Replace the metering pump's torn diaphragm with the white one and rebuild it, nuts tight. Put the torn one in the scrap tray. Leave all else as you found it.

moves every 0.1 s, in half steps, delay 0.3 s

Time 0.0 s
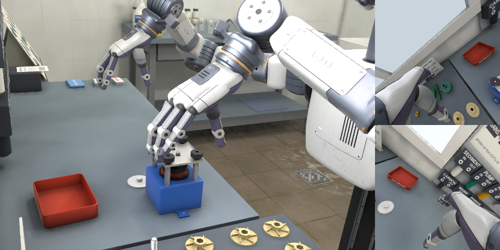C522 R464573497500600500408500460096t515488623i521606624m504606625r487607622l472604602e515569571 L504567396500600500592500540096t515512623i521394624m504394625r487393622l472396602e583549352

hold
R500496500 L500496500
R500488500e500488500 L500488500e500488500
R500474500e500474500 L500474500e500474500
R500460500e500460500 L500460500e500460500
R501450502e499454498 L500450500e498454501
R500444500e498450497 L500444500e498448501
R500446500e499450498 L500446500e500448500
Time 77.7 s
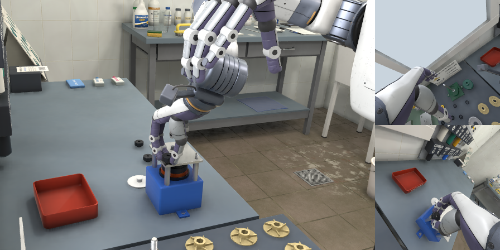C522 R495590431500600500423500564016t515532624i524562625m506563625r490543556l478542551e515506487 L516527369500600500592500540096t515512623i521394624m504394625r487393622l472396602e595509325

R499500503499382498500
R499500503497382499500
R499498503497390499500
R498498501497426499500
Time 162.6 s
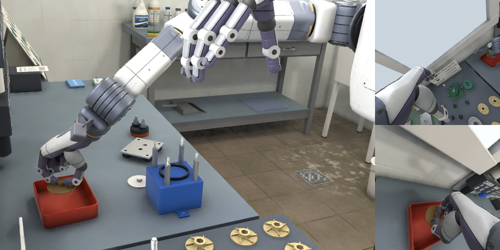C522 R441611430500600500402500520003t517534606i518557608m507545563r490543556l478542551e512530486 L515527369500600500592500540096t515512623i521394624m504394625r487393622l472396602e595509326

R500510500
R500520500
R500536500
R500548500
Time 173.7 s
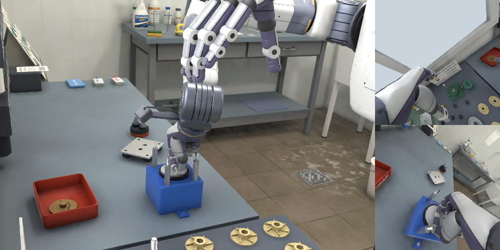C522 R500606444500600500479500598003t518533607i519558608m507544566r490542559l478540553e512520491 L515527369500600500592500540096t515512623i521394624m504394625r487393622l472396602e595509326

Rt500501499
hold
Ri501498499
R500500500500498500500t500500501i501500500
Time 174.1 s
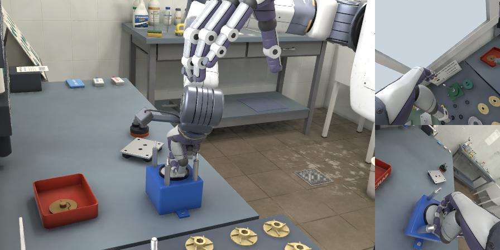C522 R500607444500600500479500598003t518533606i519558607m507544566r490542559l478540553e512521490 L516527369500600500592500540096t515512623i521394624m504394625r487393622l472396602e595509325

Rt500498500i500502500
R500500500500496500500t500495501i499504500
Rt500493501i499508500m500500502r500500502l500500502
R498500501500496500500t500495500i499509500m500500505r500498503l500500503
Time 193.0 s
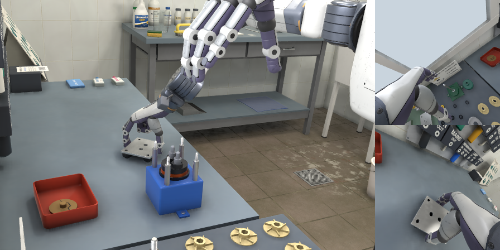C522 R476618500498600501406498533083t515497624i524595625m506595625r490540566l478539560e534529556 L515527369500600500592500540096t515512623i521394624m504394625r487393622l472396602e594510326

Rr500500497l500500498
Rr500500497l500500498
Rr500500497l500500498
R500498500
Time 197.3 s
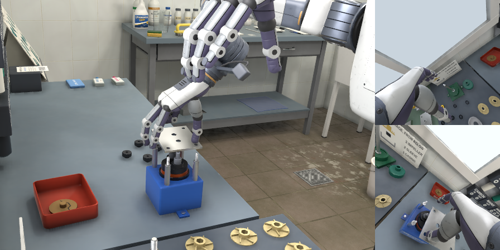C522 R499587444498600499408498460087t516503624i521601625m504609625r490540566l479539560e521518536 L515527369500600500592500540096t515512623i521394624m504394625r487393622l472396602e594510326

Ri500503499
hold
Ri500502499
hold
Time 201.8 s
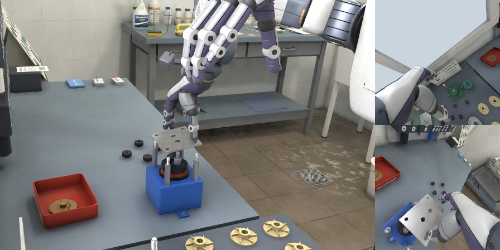C522 R502587458509599486444517581092t516503624i522610622m504609625r490540566l479539560e517512523 L515527369500600500592500540096t515512623i521394624m504394625r487393622l472396602e594510326

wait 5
R501500497
hold
R503500493
R503500491
R503500491
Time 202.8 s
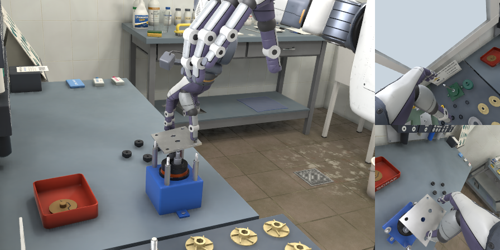C522 R502587458509599486444517581089t516503624i521605625m504609625r490540566l479539560e517512523 L515527369500600500592500540096t515512623i521394624m504394625r487393622l472396602e594510326

R503500491
R503502491
R503502491i501504498
R504500492i501505498
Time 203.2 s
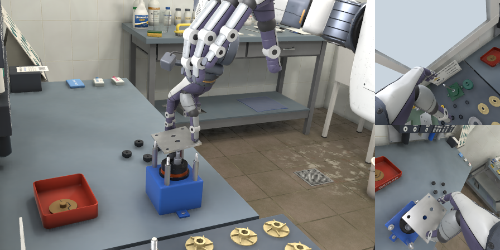C522 R503587456509599486444517581089t516503624i521605625m504609625r490540566l479539560e516512521 L515527369500600500592500540096t515512623i521394624m504394625r487393622l472396602e594510326

R504500492
R503500493
hold
Ri501503499
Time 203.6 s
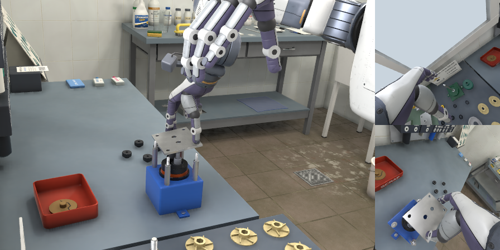C522 R503587455509599486444517581090t516503624i522606624m504609625r490540566l479539560e516512519 L515527369500600500592500540096t515512623i521394624m504394625r487393622l472396602e594510326

hold
hold
R502500499
R502500496
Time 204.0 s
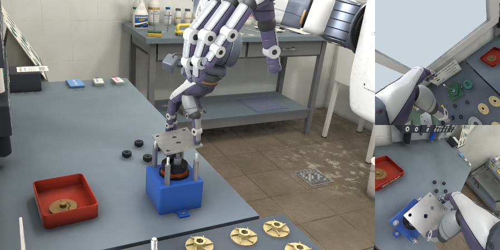C522 R504587454509599486444517581091t516503624i522609623m504609625r490540566l479539560e515512518 L515527369500600500592500540096t515512623i521394624m504394625r487393622l472396602e594510326

R503500493
R503500493
R503500493
R503500493i500501500
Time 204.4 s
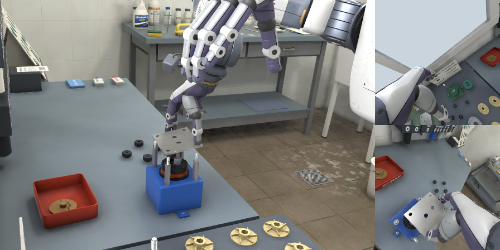C522 R504587453509599486444517581092t516503624i523611622m504609625r490540566l479539560e515512518 L515527369500600500592500540096t515512623i521394624m504394625r487393622l472396602e594510326

Ri500502499
hold
Ri501503499
hold
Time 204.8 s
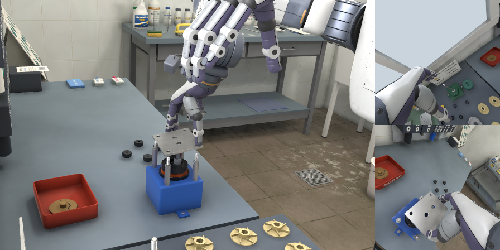C522 R504587452509599486444517581093t516503624i523612622m504609625r490540566l479539560e515512517 L515527369500600500592500540096t515512623i521394624m504394625r487393622l472396602e594510326

hold
hold
hold
R498498501
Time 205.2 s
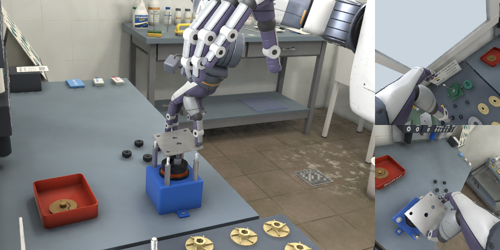C522 R504587452509599486444517581094t516503624i524614621m504609625r490540566l479539560e515512517 L515527369500600500592500540096t515512623i521394624m504394625r487393622l472396602e594510326

R499496503
R499492503
R499486503
R498478501503498501500
R496476498503488501500
R492478496503476501500
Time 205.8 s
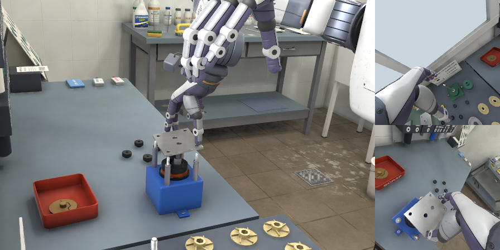C522 R504587452509599486444517581094t516503624i524614621m504609625r490540566l479539560e515512517 L515527369500600500592500540096t515512623i521394624m504394625r487393622l472396602e594510326

R489486495503460501500
R489494495501446502500
R492500496501440502500
R492500496501440502500e510494529
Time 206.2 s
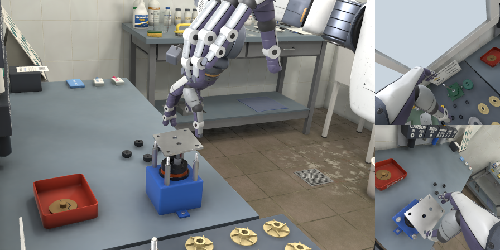C522 R504582452510599488438515577094t516503624i524614621m504609625r490540566l479539560e516510518 L515527369500600500592500540096t515512623i521394624m504394625r487393622l472396602e594510326

R492500496501440502500e511494531
R491502494501440502500
R492504496501440502500
R492502496499440503500
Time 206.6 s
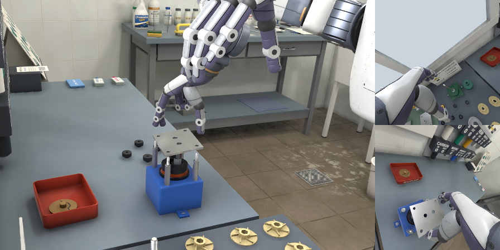C522 R502582452513599494413514547094t516503624i524614621m504609625r490540566l479539560e517509523 L515527370500600500592500540096t515512623i521394624m504394625r487393622l472396602e594510326

R492500496499440503500
R492500496499442503500
R495502496499448503500
R495502496499458503500
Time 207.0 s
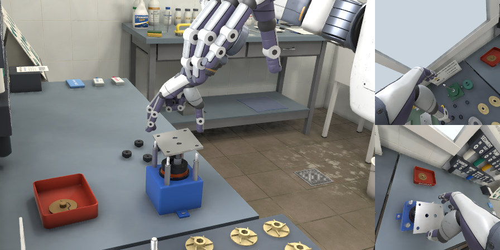C522 R500582451513599500401513508094t516503624i524614621m504609625r490540566l479539560e520510530 L515527369500600500592500540096t515512623i521394624m504394625r487393622l472396602e594510326

R498502497500474500500
R497500499500490500500
R500500500
hold
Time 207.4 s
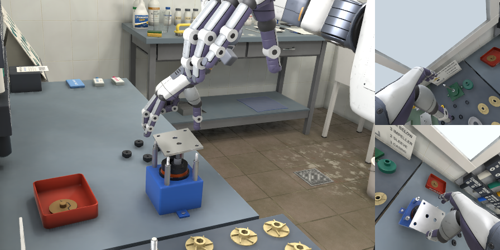C522 R499582450510599504405511472094t516503624i524614621m504609625r490540566l479539560e522512536 L515527369500600500592500540096t515512623i521394624m504394625r487393622l472396602e594510326

hold
Rt499489500i500488505m502494500
Rt500487499i500491503m502497500
Rt500490499
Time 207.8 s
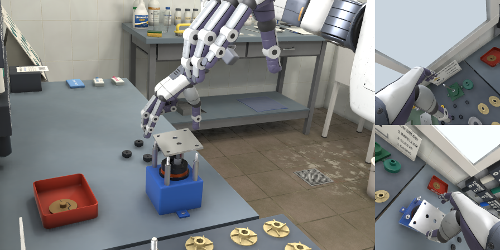C522 R498582450510599505406511467094t516503624i524614621m504609625r490540566l479539560e523512537 L515527369500600500592500540096t515512623i521394624m504394625r487393622l472396602e594510326

Rt500494498
hold
hold
Rt500499500
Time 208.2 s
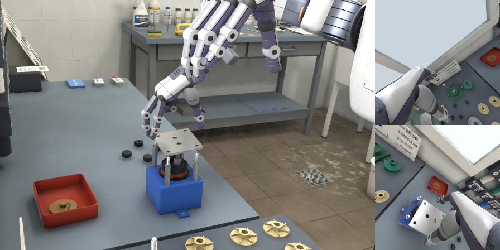C522 R498582450510599505406511467096t515490624i524602625m506606625r490540566l479539560e523512537 L515527369500600500592500540096t515512623i521394624m504394625r487393622l472396602e594510326

hold
hold
R502510496t500503501i500502499m500497500
R504520495e495500489
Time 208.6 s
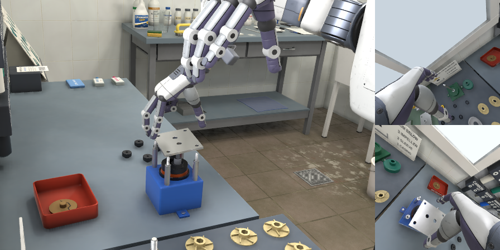C522 R498582450510599505406511467096t515488623i524601626m506606625r490540566l479539560e523512537 L515527369500600500592500540096t515512623i521394624m504394625r487393622l472396602e594510326

R504528495
R503526498
R504524499
R503520501
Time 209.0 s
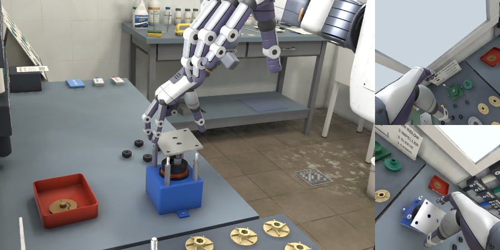C522 R499585449510599505406511468096t515490624i523599626m506604625r490540566l479539560e522512536 L516527369500600500592500540096t515512623i521394624m504394625r487393622l472396602e594510326

R501512502
hold
hold
hold
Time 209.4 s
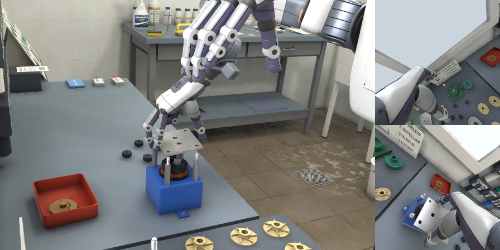C522 R500589449510599505406511467096t515490624i523599626m506603625r490540566l479539560e521514535 L515527369500600500592500540096t515512623i521394624m504394625r487393622l472396602e594510326

Rt500514500i500493499m500487500
hold
Rt500510500i500493499m500489500
Rt500504502i500503501m500500501l500500499
Rt500514502i500498502m500495500r500500497l500500498
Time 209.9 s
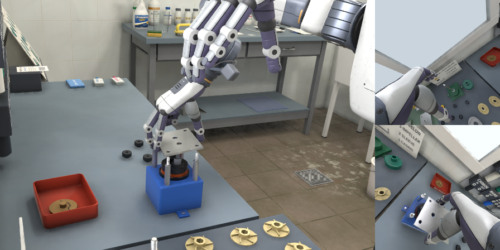C522 R500590449510599505406511467084t515497625i523596627m506596625r490540566l479539560e521514535 L515527369500600500592500540096t515512623i521394624m504394625r487393622l472396602e594510326

Rt500525502i500491502m500490500l501500497
Rt500525501m500488500r500500497
Rt501526500i499490501m500486499r500500497l501501497
hold
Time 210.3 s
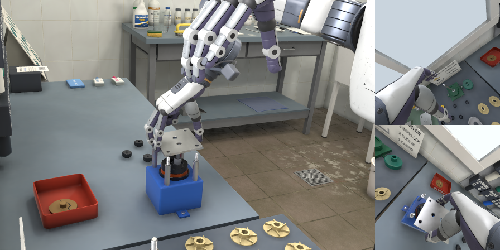C522 R500590449510599505406511467082t515499625i523597627m506596625r490540564l479539558e521514535 L516527369500600500592500540096t515512623i521394624m504394625r487393622l472396602e594510326

Rr500500497l500500498
R499500498t500525500r500500497l500500498
hold
R500500500i500490501r500501497l500501498
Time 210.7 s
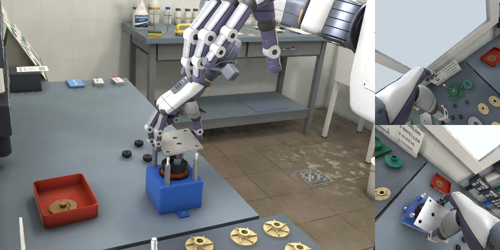C522 R500590449510599505406511468081t516500625i523596627m506595625r490540561l479540555e521514535 L516527369500600500592500540096t515512623i521394624m504394625r487393622l472396602e594510326

R501498502
R501494502
R503488501r500501499l500501499
R503484498498498504500
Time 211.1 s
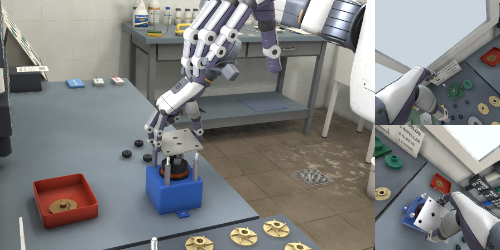C522 R500590449510599505406511468081t515500625i523596626m506595625r490541558l479540553e521514535 L516527369500600500592500540096t515512623i521394624m504394625r487393622l472396602e594510326

R503482493496496508500
R500486483495492511500r499501499l500501499
R498492472495492511500
R499500470493492512500
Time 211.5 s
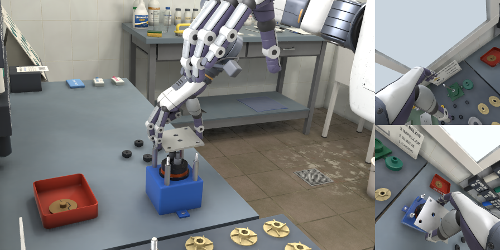C522 R500587449508600504406509467081t515500625i524596626m506595625r490542557l478541552e522513536 L515527369500600500592500540096t515512623i521394624m504394625r487393622l472396602e594510326

R498502475495494511500
R500502486497496507500
hold
hold
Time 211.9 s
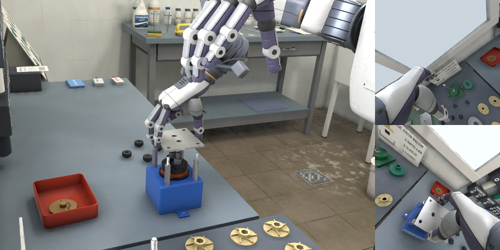C522 R499586444500600500408500461081t515500625i524596626m506595625r489543556l478542551e521514534 L515527369500600500592500540096t515512623i521394624m504394625r487393622l472396602e594510326

hold
R501508502
R499514503501498502500
R499520503
R500520500
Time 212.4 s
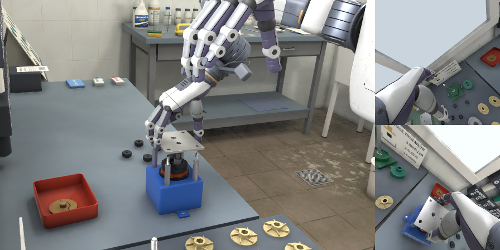C522 R499586443498600500408498460081t515500625i524596626m506595625r489543556l478542551e520514533 L515527370500600500592500540096t515512623i521394624m504394625r487393622l472396602e594510326

R502520499503500501500
R500518500
R500518500
R500516500501500502500
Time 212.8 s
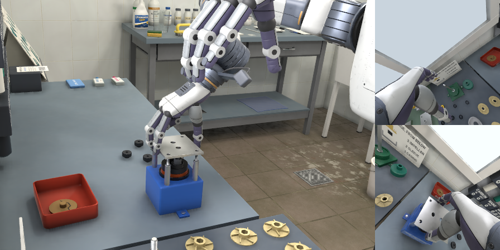C522 R499590443498600500409498460081t515500625i524596626m506595625r489543556l478542551e520516533 L515527369500600500592500540096t515512623i521394624m504394625r487393622l472396602e594510326

hold
R500502500
hold
hold
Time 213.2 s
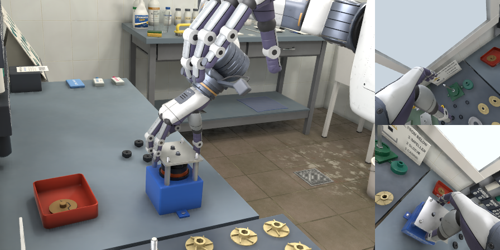C522 R499594443497600502409498460081t515500625i524596626m506595625r489543556l478542551e519518531 L515527369500600500592500540096t515512623i521394624m504394625r487393622l472396602e594510326

R500502500500502500500t500512501i500495501m500493500
R500502500500504500500t501500500i500500501m500499500
R500500500500504500500t500498500i500502500m500502500
R500498500500504500500t500496500i500503499m500504500
R500490500i500502499
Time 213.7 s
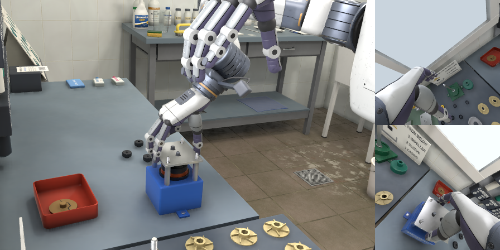C522 R499594443497600502408498460082t515500625i524596626m506596625r489543556l478542551e519518531 L516527369500600500592500540096t515512623i521394624m504394625r487393622l472396602e594510326

R499478503e504482502
R499458513500504500500i500504499
R495446528499510498500m500503500r500499501l500499501
R487452559499516498500t500498499r501497503
